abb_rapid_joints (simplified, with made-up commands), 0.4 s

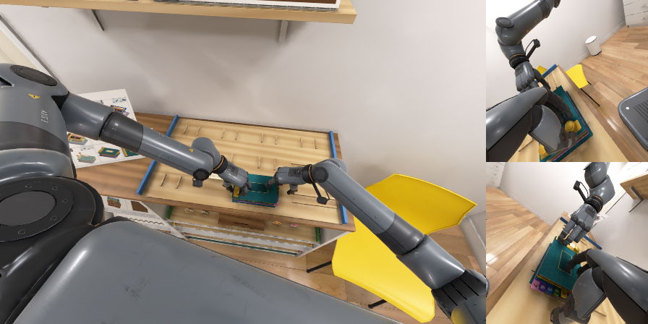R joints 26 39 -51 102 77 -53 -49, 457 -12 58, 0 15 -99, -1 99 16, 47, tips 17 3 123, 27 89 124, 6 44 75, -13 40 67. L joints 66 74 -109 125 76 -15 -21, 389 138 71, -1 0 -100, -14 99 1, 23, tips 17 -27 123, 25 -67 125, 6 -67 124, -13 -40 66. Torso joints 824. Base. Head 19 56. Camera 116 21 706, 53 18 -83, 32 -95 0
T_ROB_R: MoveAbsJ [26.3,38.8,-51.3,102.1,77.2,-52.6,-48.8], v10, fine, tool0;
T_ROB_R: g_MoveTo 46.6;
T_ROB_R: Set_thumb [16.7,3.2,123.0];
T_ROB_R: Set_index [27.5,89.2,124.0];
T_ROB_R: Set_middle [5.6,43.5,74.5];
T_ROB_R: Set_ring [-13.1,40.3,66.7];
T_ROB_L: MoveAbsJ [65.7,73.7,-108.7,124.9,76.0,-15.3,-21.0], v10, fine, tool0;
T_ROB_L: g_MoveTo 23.4;
T_ROB_L: Set_thumb [16.5,-27.0,123.3];
T_ROB_L: Set_index [25.3,-66.8,124.6];
T_ROB_L: Set_middle [5.6,-67.0,124.3];
T_ROB_L: Set_ring [-13.1,-40.2,66.4];
Set_torso [823.9];
Set_base [0.0,0.0,0.0];
Set_head [18.6,56.2];

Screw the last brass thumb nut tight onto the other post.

T_ROB_R: MoveAbsJ [26.3,38.8,-51.8,101.7,76.3,-52.6,-48.5], v10, fine, tool0;
T_ROB_R: g_MoveTo 44.5;
T_ROB_R: Set_thumb [17.0,3.6,122.3];
T_ROB_R: Set_index [26.5,84.8,124.4];
T_ROB_R: Set_middle [5.6,43.3,74.8];
T_ROB_R: Set_ring [-13.1,40.6,66.7];
T_ROB_L: MoveAbsJ [34.4,76.0,-84.1,127.3,29.6,-23.9,26.1], v400, fine, tool0;
T_ROB_L: g_MoveTo 23.0;
T_ROB_L: Set_thumb [16.7,-27.8,123.3];
T_ROB_L: Set_index [25.1,-66.9,124.6];
T_ROB_L: Set_middle [5.6,-67.1,124.3];
T_ROB_L: Set_ring [-13.2,-40.6,66.0];
Set_base [0.0,0.1,0.0];
Set_head [18.7,56.1];
